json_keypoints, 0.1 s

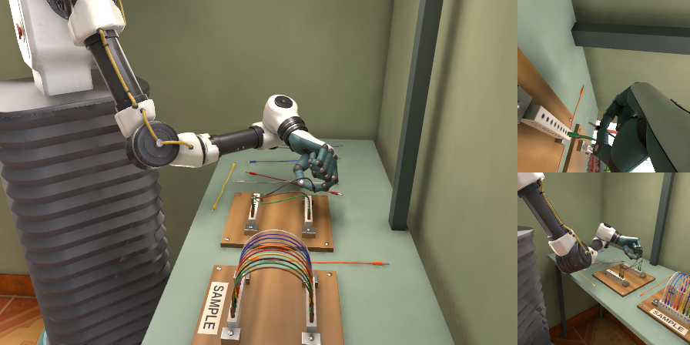R 322 -561 80, -59 -55 -59, 61 -79 12, 0, tips 18 36 106, 19 50 108, 7 45 63, -10 43 56, -22 42 51. Base. Camera -226 -1154 513, 51 74 -44, 82 -57 -1
{"arm": {"points": [392.6, -495.5, 150.4, 315.4, -553.4, 78.3, 327.6, -569.1, 80.7], "thumb": [17.7, 36.4, 106.4], "index": [19.2, 50.3, 108.3], "middle": [6.7, 44.9, 62.7], "ring": [-10.1, 43.0, 55.8], "little": [-21.9, 41.6, 51.0]}, "base": [0.0, 0.0, 0.000]}

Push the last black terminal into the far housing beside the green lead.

{"arm": {"points": [390.1, -485.3, 134.3, 309.8, -554.2, 76.9, 323.8, -569.0, 78.7], "thumb": [21.3, 60.0, 89.7], "index": [25.4, 28.3, 87.3], "ring": [-10.2, 43.3, 55.6], "little": [-21.2, 40.7, 51.7]}}
